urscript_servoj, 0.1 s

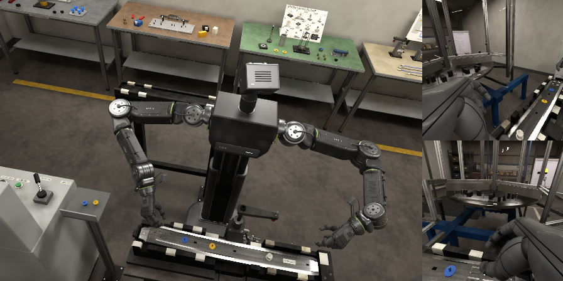R joints 45 86 -61 127 58 -25 74, 469 -243 245, 15 62 -77, 99 -12 9, 20, tips 13 23 105, 20 55 106, 6 56 106, -8 34 55, -18 32 50. L joints 57 88 -55 100 141 -57 -19, 458 329 343, -14 -64 -76, -90 40 -17, 41, tips 13 -3 98, 13 -76 99, 5 -37 62, -8 -33 55, -18 -33 50. Torso joints 940. Base. Camera 978 -84 1287, -68 -3 -73, -16 98 11
servoj([0.7874, 1.5071, -1.0694, 2.2124, 1.0056, -0.4299, 1.2918]) # right
rq_move(193) # right
set_thumb([0.013, 0.023, 0.105]) # right
set_index([0.020, 0.055, 0.106]) # right
set_middle([0.006, 0.056, 0.106]) # right
set_ring([-0.008, 0.034, 0.055]) # right
set_little([-0.018, 0.032, 0.050]) # right
servoj([0.9865, 1.5384, -0.9627, 1.7385, 2.4625, -0.9868, -0.3240]) # left
rq_move(127) # left
set_thumb([0.013, -0.003, 0.098]) # left
set_index([0.013, -0.076, 0.099]) # left
set_middle([0.005, -0.037, 0.062]) # left
set_ring([-0.008, -0.033, 0.055]) # left
set_little([-0.018, -0.033, 0.050]) # left
set_torso([0.940])
set_base([0.000, 0.000, 0.0000])

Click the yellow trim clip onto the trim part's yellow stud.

servoj([0.7751, 1.7177, -1.1585, 2.1876, 0.8195, -0.2697, 1.5918]) # right
set_thumb([0.012, 0.023, 0.105]) # right
set_little([-0.017, 0.033, 0.049]) # right
servoj([0.9894, 1.5371, -0.9607, 1.7377, 2.4586, -0.9899, -0.3186]) # left
rq_move(128) # left
set_thumb([0.012, -0.003, 0.098]) # left
set_middle([0.005, -0.037, 0.063]) # left
set_ring([-0.008, -0.034, 0.055]) # left
set_little([-0.017, -0.033, 0.050]) # left
set_torso([0.939])
set_base([0.000, 0.000, -0.0003])
